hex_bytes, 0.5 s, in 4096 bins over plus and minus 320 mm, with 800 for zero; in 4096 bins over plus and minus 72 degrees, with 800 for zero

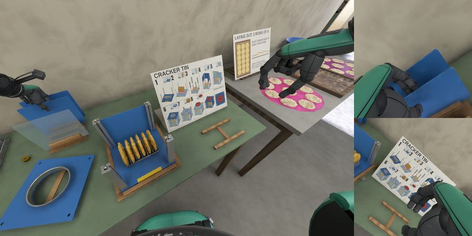R 249 183 271, -1 100 0, -58 -1 81, 31, tips 15 24 124, 23 70 125, 7 70 125, -10 40 66, -22 39 59. L -574 389 417, 1 100 0, 54 0 -84, 17, tips 15 -31 124, 24 -63 126, 6 -64 125, -10 -40 66, -21 -39 59. Base. Head -7 42. Camera 544, 1 74 67, 100 -1 0

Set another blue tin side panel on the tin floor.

800800800800800800AE280080080080080080080080080080080080080080080080280380D800800800E0D8007E5806800822800800820807800800800800800800800800800800800
